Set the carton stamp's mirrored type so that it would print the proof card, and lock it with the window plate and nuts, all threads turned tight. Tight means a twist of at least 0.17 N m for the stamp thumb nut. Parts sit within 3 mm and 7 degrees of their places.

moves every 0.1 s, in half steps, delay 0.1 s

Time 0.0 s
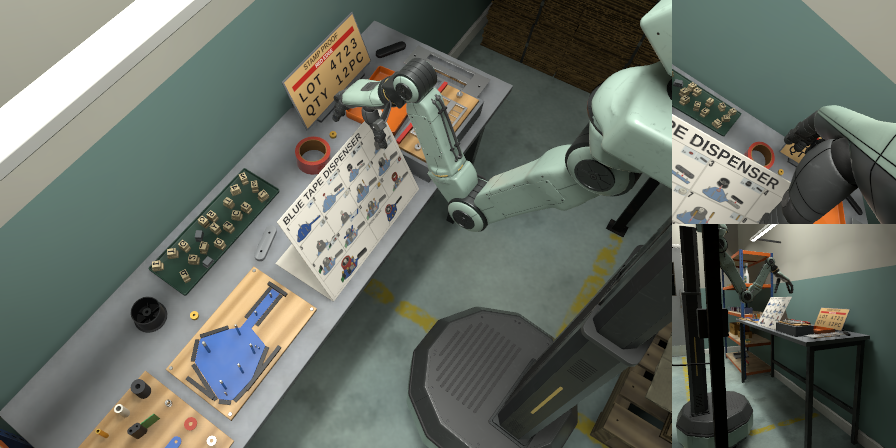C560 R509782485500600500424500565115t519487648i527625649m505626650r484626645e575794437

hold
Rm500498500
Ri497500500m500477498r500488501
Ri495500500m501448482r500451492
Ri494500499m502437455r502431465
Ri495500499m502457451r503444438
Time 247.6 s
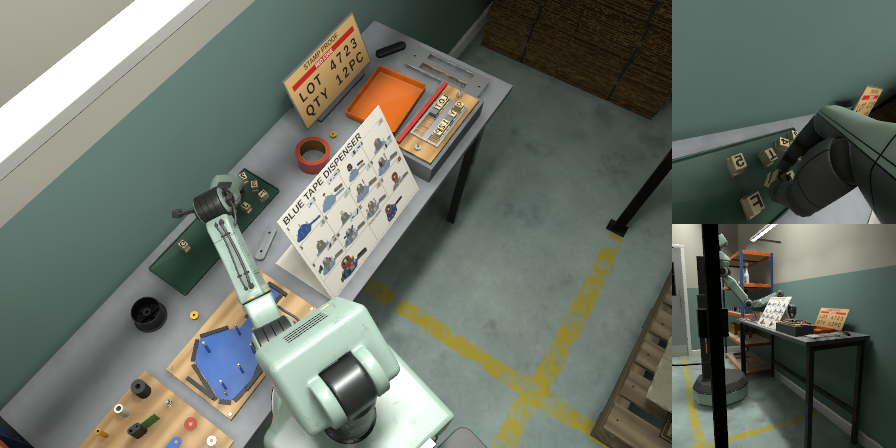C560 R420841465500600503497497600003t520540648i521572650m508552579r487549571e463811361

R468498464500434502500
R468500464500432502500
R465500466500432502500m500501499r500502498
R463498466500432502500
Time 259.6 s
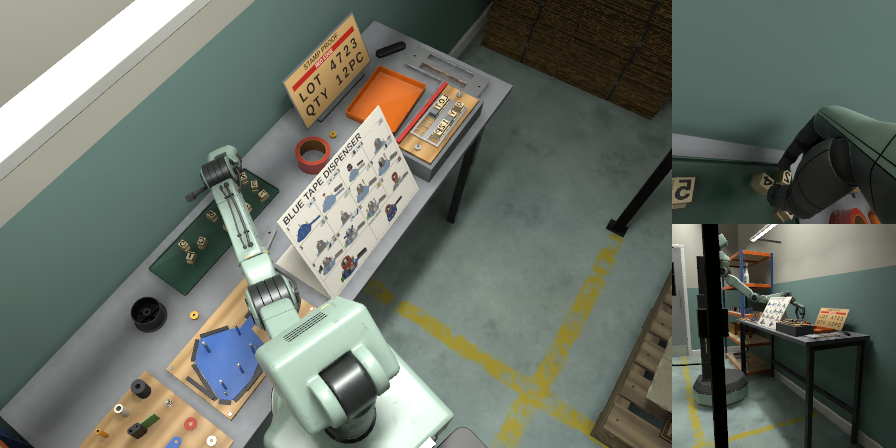C560 R421843489518598510466497594011t519535649i521577650m508553589r487548580e460795378

hold
R500502500500500500500
R500500500
R500500500
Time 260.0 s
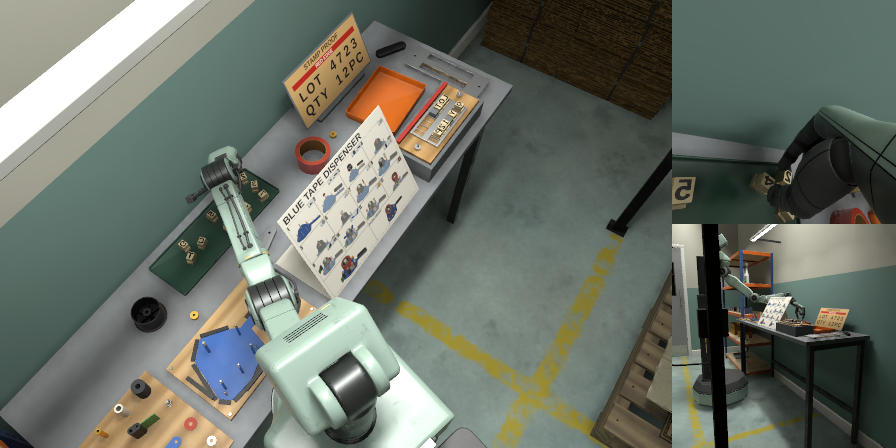C560 R422844490518598510466496594011t519535649i521577650m508553589r487548580e460795378

R500508498
R500516498
R500520500
R498518500500498500500
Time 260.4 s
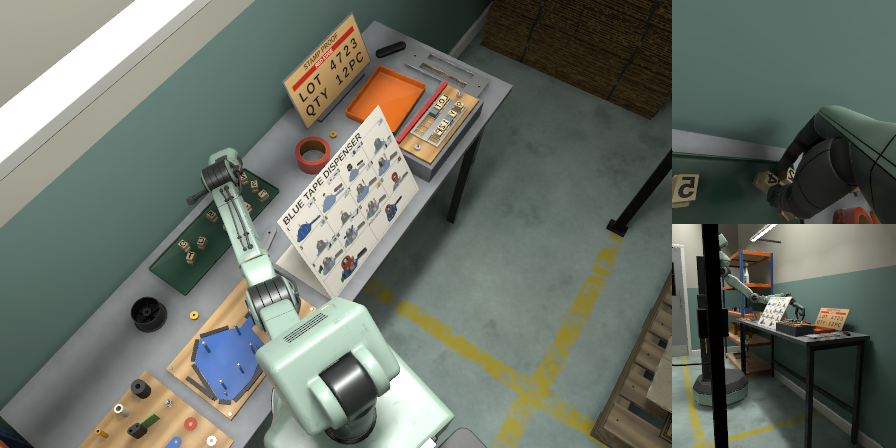C560 R422847489518598510466496594011t519535649i521577650m508553589r487548580e460795378

R498516500
R500516500t500503500i500498500
R500512500t500506500i500494500
R500508500t500506500
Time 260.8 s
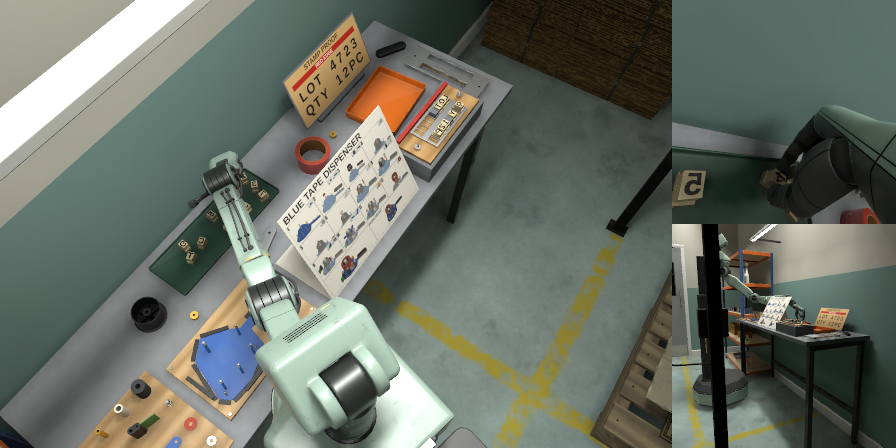C560 R421850490518598510466496594009t519537649i521576650m508553589r487548580e460795378

Rt500502499i500498499
Rt501506498i501494498m500500499r500500499
Rt502511497i502489497m500499496r500500496
Rt502513496i502487496
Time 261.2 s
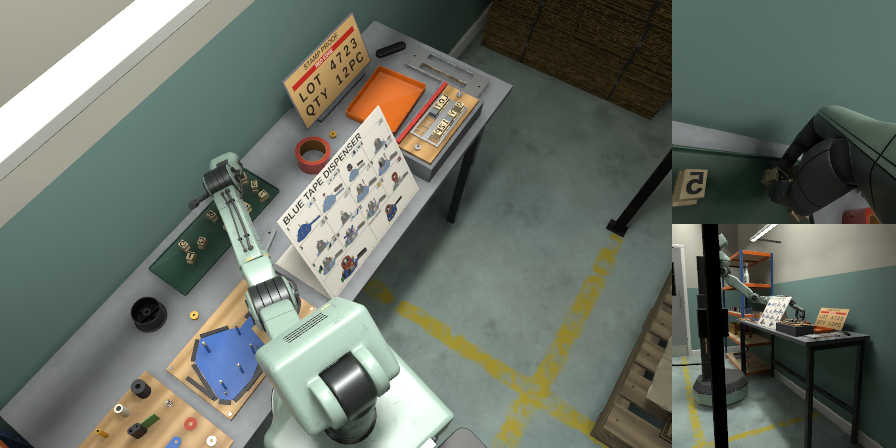C560 R421851490518598511466496594004t519540649i521573650m508553589r487548579e460795378

R500496500m500500496r500500496
R500478500m500500496r500500497
R498458498500498500500t501513496m500500496r500500497
R492454485500486500500m500500496r500501497
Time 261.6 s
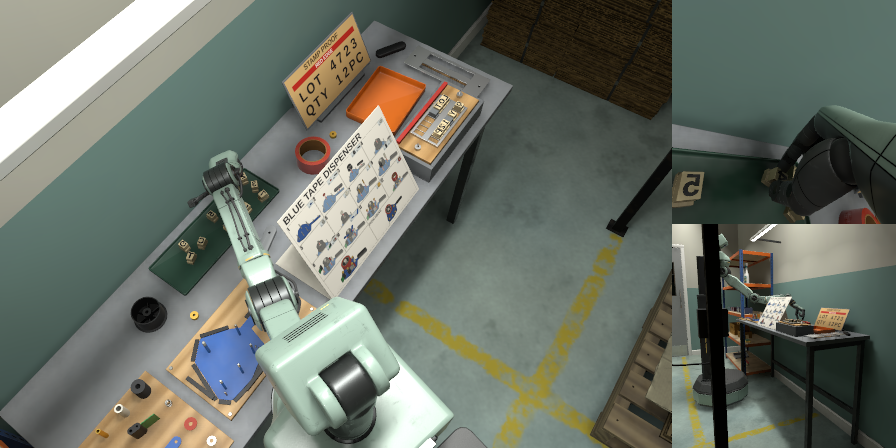C560 R421849490518598511466496594003t519541648i521572650m508552584r487548574e460795378

R481466470500472500500
R467480452500452500500m500500496r500501497
R456488437500436500500
R451496429500428500500m500501497r500501497
